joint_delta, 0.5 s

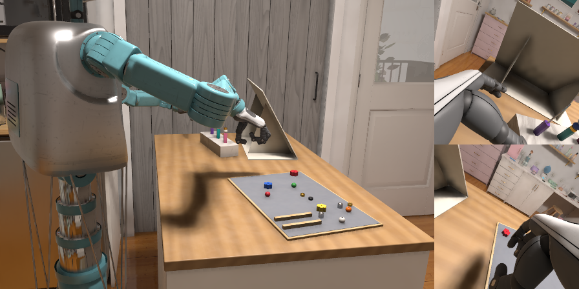R joints 54 59 -62 118 32 -84 94, 491 -301 109, 10 14 -99, 81 -59 0, 20, tips 17 23 107, 17 72 108, 6 44 74. L joints 52 15 2 35 78 -67 -6, 635 193 94, -8 -92 -37, -99 4 12, 96, tips 15 12 123, 21 -106 124, 4 -106 125. Torso joints 382. Base. Camera -360 -1256 463, 57 77 -27, 81 -59 2

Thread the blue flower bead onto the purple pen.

R376645509474468658565501t500499500i500500500m500500499 Lt500500500 B500500500
